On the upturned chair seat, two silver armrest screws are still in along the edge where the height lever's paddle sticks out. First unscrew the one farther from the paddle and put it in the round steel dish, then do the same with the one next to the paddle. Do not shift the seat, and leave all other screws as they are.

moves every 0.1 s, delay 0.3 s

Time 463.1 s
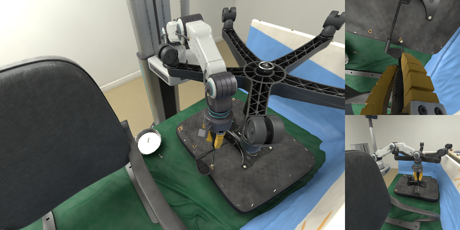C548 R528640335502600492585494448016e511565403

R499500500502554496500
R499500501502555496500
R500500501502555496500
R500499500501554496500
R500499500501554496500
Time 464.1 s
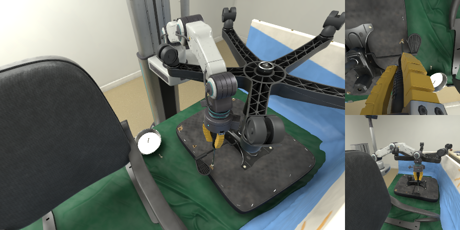C548 R528640335502600493414498448016e511566403

R499499500501555497500
R499499501501554497500
R500499501501554497500
R500499500501554497500
R500500500500554497500
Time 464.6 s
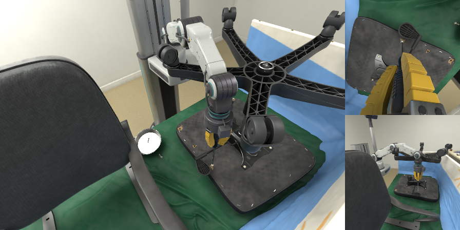C548 R528640335501600494411504546016e511567402

R500500500500555497500
R500499500500555497500
R499499500501550497500
R499499501500531498500
R499499501500512499500
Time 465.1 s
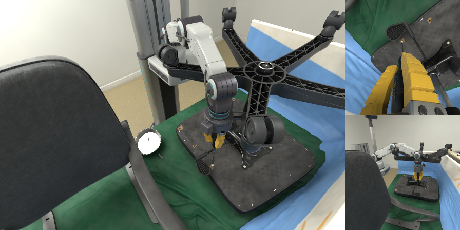C548 R528640335502600494494506600016e511567402

R500499500
hold
hold
R500501501
R500503501
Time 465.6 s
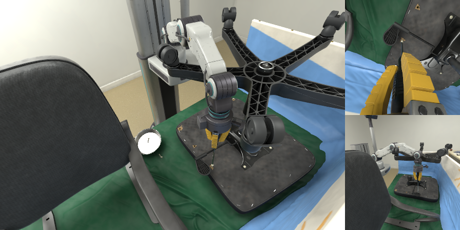C548 R528640335502600494532506595016e511566402

R500505500
R500505499500496500500
R500505499500477501500
R500506500499456503500
R499506500499446503500
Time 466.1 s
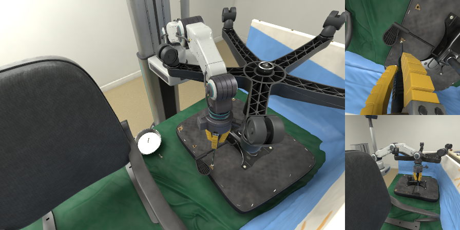C548 R528641335502600494531505595016e511567402

R500505500499444504500
R500504500500444504500
R500504500500444504500
R500504500499444504500
R499504500499443503500
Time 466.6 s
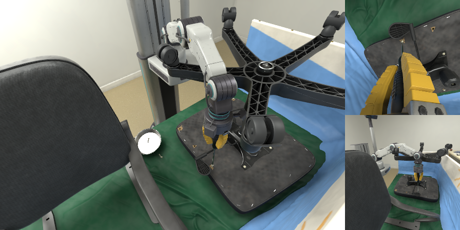C548 R528641335502600493449506586016e511567402

R500504500499443504500
R500504500499444504500
R500504500499444503500
R500504500499443504500
R500504500498443504500
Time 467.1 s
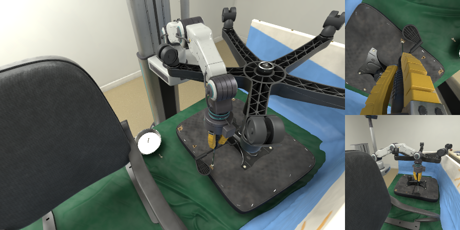C548 R528641335502600494400502500016e511567402

R500504500498444504500
R500504499498444504500
R501504499499443504500
R501504499498443504500
R501505499498444504500
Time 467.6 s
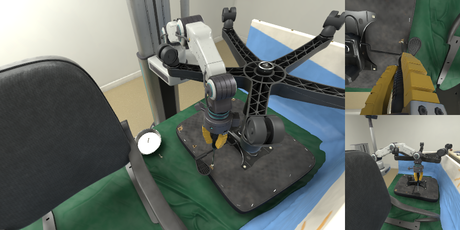C548 R528641335502600493450495414016e511566402

R501505499498444504500
R501505499498443504500
R501505499498443504500
R501505499498444504500
R501505499499444504500
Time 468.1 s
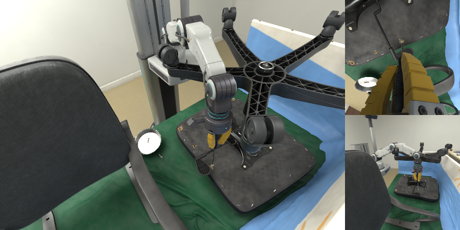C548 R528641335502600493549493413016e511566402

R501505499499447504500
R501505500499466502500
R501505500
hold
hold
